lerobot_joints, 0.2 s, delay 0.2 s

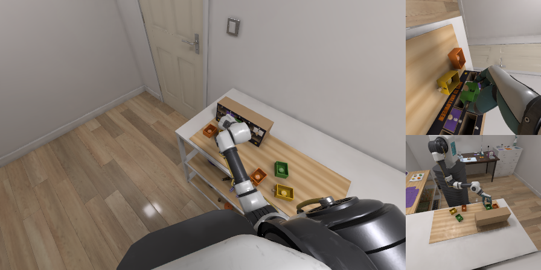R joints 7 6 97 -6 -50 -43, 534 -332 123, 36 -59 -72, 85 52 0, 30, tips 15 15 124, 15 76 125, 7 45 62, -10 42 56, -22 41 51. Torso joints 449. Base. Camera 63 -27 745, 59 -19 -78, -31 -95 0
{"j1.pos": 7.2, "j2.pos": 6.4, "j3.pos": 96.6, "j4.pos": -6.5, "j5.pos": -50.3, "j6.pos": -42.8, "grip.pos": 31, "thumb_x.pos": 15.1, "thumb_y.pos": 15.4, "thumb_z.pos": 124.4, "index_x.pos": 15.0, "index_y.pos": 76.2, "index_z.pos": 125.1, "middle_x.pos": 6.6, "middle_y.pos": 44.7, "middle_z.pos": 62.3, "ring_x.pos": -9.9, "ring_y.pos": 42.0, "ring_z.pos": 56.1, "little_x.pos": -21.7, "little_y.pos": 41.4, "little_z.pos": 51.1, "t1.pos": 448.7, "forward.pos": 0.0, "left.pos": 0.0, "turn_left.pos": 0.0}

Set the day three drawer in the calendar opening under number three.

{"j1.pos": 8.1, "j2.pos": 6.1, "j3.pos": 95.7, "j4.pos": -8.4, "j5.pos": -51.3, "j6.pos": -40.6, "grip.pos": 15, "thumb_x.pos": 16.2, "thumb_y.pos": 31.3, "thumb_z.pos": 122.1, "index_x.pos": 16.5, "index_y.pos": 61.6, "index_z.pos": 122.4, "middle_x.pos": 6.6, "middle_y.pos": 44.7, "middle_z.pos": 62.3, "ring_x.pos": -10.4, "ring_y.pos": 41.5, "ring_z.pos": 56.6, "little_x.pos": -21.1, "little_y.pos": 40.6, "little_z.pos": 51.8, "t1.pos": 448.7, "forward.pos": 0.0, "left.pos": -0.1, "turn_left.pos": 0.0}
